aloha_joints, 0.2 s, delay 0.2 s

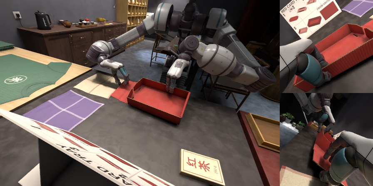R joints 52 55 -22 101 118 -66 -67, 649 -249 863, 8 49 -87, 14 86 50, 38, tips 22 29 153, 30 87 155, 6 87 154. L joints 87 38 -64 129 36 -98 68, 629 43 901, -1 2 -100, -100 9 1, 0, tips 21 -46 153, 29 -63 155, 6 -64 155. Torso joints 396. Base. Camera 1273 85 1271, -78 -27 -56, -38 92 10
[1.521, 0.669, -1.116, 2.244, 0.626, -1.704, 1.181, 0.00, 0.021, -0.046, 0.153, 0.029, -0.063, 0.155, 0.006, -0.064, 0.155, 0.906, 0.957, -0.377, 1.766, 2.059, -1.153, -1.174, 0.32, 0.022, 0.029, 0.153, 0.030, 0.087, 0.155, 0.006, 0.087, 0.154, 0.396, 0.000, 0.000, 0.000]

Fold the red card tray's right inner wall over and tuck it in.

[1.512, 0.670, -1.121, 2.242, 0.614, -1.695, 1.181, 0.00, 0.023, -0.068, 0.145, 0.029, -0.047, 0.148, 0.007, -0.056, 0.151, 0.913, 0.947, -0.386, 1.775, 2.044, -1.144, -1.159, 0.31, 0.021, 0.029, 0.153, 0.030, 0.087, 0.155, 0.006, 0.087, 0.154, 0.396, 0.000, 0.000, 0.000]
